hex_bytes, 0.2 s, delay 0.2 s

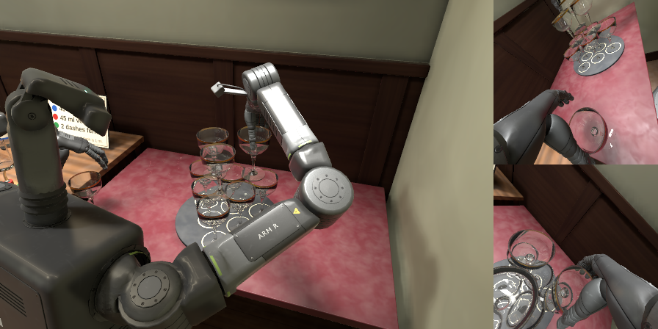R 20 429 819, 0 100 0, 0 0 100, 92, tips 15 -12 123, 21 95 125, 4 95 125, -12 92 122, -27 89 109. L -512 565 836, 1 100 0, -93 1 -38, 96, tips 15 19 120, 21 -112 121, 4 -113 121, -13 -113 118, -28 -111 98. Base. Camera 742, 0 54 84, 100 -1 0

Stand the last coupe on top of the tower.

81480E8047FB8047F6321800800800800800800800800800800800800800800800800800800800800800000800800800800800800800800800800800800800800800800800800
